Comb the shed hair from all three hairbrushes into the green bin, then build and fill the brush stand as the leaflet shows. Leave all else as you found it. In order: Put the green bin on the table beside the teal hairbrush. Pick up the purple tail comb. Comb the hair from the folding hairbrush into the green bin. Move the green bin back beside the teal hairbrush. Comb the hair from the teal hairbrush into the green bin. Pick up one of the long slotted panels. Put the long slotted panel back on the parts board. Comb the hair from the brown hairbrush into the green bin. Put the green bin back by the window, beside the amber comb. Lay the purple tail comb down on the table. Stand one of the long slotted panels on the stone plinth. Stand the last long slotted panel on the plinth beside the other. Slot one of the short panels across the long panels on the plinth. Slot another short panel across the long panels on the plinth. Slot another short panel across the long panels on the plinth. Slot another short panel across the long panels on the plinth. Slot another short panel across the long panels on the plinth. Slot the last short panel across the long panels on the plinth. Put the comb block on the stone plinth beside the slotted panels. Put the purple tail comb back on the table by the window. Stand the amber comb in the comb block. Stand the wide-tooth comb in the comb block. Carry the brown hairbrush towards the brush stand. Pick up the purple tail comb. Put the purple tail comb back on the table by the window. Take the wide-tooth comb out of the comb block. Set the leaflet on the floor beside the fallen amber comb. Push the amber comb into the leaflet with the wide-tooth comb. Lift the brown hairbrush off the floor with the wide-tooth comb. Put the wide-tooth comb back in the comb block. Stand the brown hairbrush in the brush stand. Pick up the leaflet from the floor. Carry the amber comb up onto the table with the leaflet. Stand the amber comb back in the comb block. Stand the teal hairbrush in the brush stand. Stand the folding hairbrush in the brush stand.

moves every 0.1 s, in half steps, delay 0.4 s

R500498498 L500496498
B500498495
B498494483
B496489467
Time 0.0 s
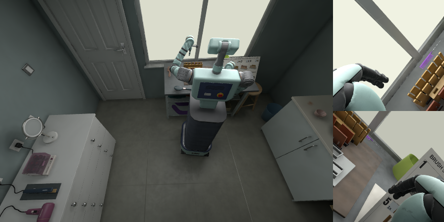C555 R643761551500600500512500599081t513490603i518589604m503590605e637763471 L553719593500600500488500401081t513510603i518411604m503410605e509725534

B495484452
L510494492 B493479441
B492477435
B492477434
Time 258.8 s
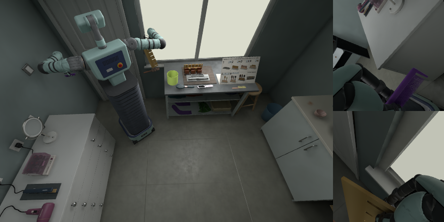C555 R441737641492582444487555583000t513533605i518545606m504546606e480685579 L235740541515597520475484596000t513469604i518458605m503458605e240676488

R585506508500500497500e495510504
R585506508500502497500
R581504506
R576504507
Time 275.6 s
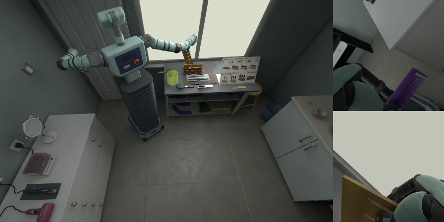C555 R556747643488598485496515599000t513534604i519546606m504546606e517694573 L270740551516597520475485596000t513469604i518459605m503458605e275676498

R498496499
hold
hold
hold
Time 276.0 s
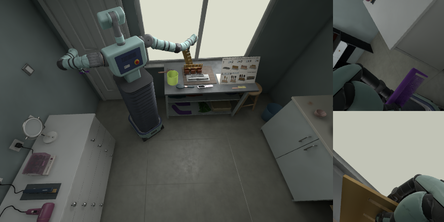C555 R557746643488598485496515599000t513534604i519546606m504546606e517694573 L270740551516597520475485596000t513469604i518459605m503458605e275676498

R500496500
R499496502
R499496502500502500500
hold
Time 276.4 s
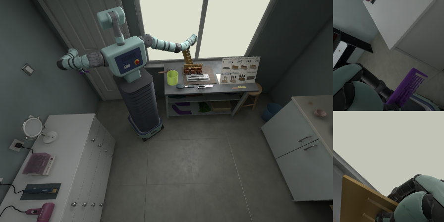C555 R556747643488598485496515599000t513534604i519546606m504546606e517694573 L270740551516597520475485596000t513469604i518459605m503458605e275676498

hold
hold
R498496499
hold
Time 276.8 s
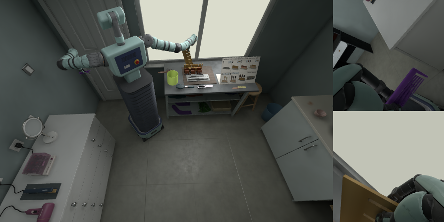C555 R557747644488598485496515599000t513534604i519546606m504546606e517694574 L270740551516597520475485596000t513469604i518459605m503458605e275676498

hold
hold
hold
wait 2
R500496500
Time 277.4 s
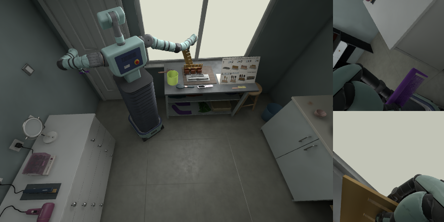C555 R556747644488598485496515599000t513534604i519546606m504546606e517694574 L270740551516597520475485596000t513469604i518459605m503458605e275676498

R498498499
R500500497
R501500496
R499498494503500500500
R499498492504500501500
R500498490504500501500
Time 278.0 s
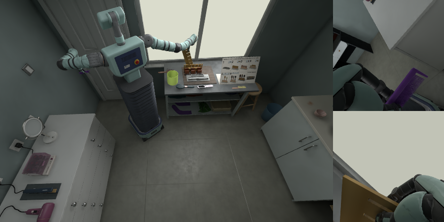C555 R556747644488598485496515599000t513534604i519546606m504546606e517694574 L270740551516597520475485596000t513469604i518459605m503458605e275676498

R498498489504500501500
R497498490504500501500
R499498492504500501500
hold
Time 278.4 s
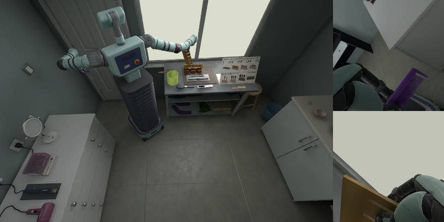C555 R557748643488598487496513599000t513534604i519546606m504547606e517695573 L270740551516597520475485596000t513469604i518459605m503458605e275676498

R500496497
hold
hold
R497496493503500500500
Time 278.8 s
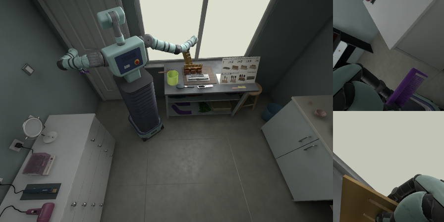C555 R556748642487599490496510599000t513534604i519546606m504546606e517696570 L270740551516597520475485596000t513469604i518459605m503458605e275676498

R495498489507500497500
R493500483510502497500
R486500478512502494500
R478500480511500488500
R468500483508500486500
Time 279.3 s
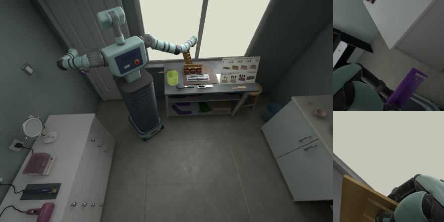C555 R556748641487599491496509600000t513534604i519546606m504546606e517696569 L270740551516597520475485596000t513469604i518459605m503458605e275676498

R460502487504500483500
R457504492504500481500
R455504495504500481500
R455504495502500480500
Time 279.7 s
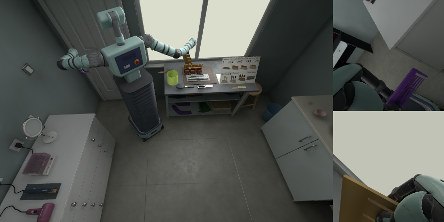C555 R554749638494600498497502600000t513534604i519546606m504547606e515701558 L270740551516597520475485596000t513469604i518459605m503458605e275676498

R456508496502498480500e478526472
R458510497502498480500
R458512497500500478500
R460512499500500478500
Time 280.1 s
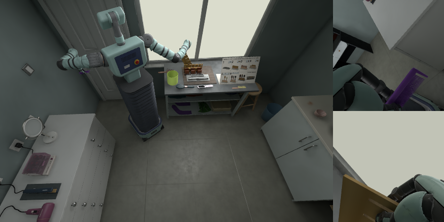C555 R545750636508600501498499600000t513534604i519546606m504547606e512705548 L270740551516597520475484596000t513469604i518459605m503458605e275676498

R461516500500500478500
R461518500500500478500
R462520498499500480500
R467522499499500480500
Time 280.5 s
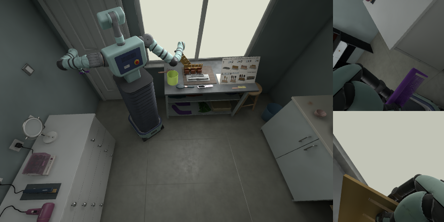C555 R536753636524597502497498600000t513534604i519546606m504547606e507711542 L270740551516597520475484596000t513469604i518459605m503458605e275676498

R478524500500500483500
R488530499500500486500
R504538498500500490500
R518540498500500493500
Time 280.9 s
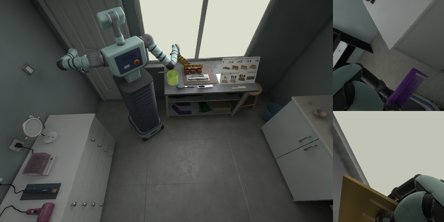C555 R528757635540592503497498600000t513534604i519546606m504547606e500718540 L270740551516597520475484596000t513469604i518459605m503458605e275676498

R530536499501500496500
R537532499500500497500
R542528500
R543526501501500498500
